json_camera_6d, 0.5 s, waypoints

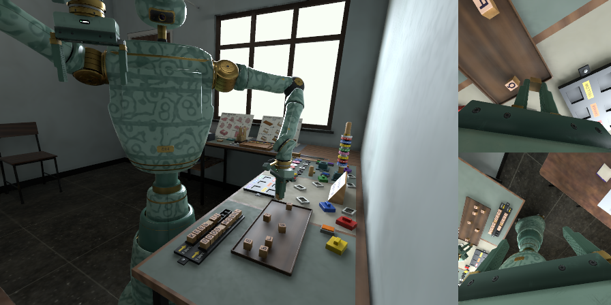R -303 -168 491, -4 97 25, -96 3 -27, 110. L 213 174 918, -3 97 25, -30 -25 92, 21. Base. Camera 437, 4 -97 -24
{"right": {"position": [-0.303, -0.168, 0.491], "rotation": [0.271, 0.248, -0.930, -0.962, 0.029, -0.272], "gripper": 0.110}, "left": {"position": [0.213, 0.174, 0.918], "rotation": [-0.952, 0.048, -0.301, -0.303, -0.250, 0.920], "gripper": 0.021}, "base": [0.000, 0.000, 0.000]}

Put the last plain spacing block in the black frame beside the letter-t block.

{"right": {"position": [-0.304, -0.168, 0.491], "rotation": [0.272, 0.245, -0.931, -0.962, 0.030, -0.273], "gripper": 0.110}, "left": {"position": [0.157, 0.147, 0.879], "rotation": [-0.972, -0.090, 0.218, 0.234, -0.239, 0.942], "gripper": 0.011}, "base": [0.000, 0.000, 0.000]}
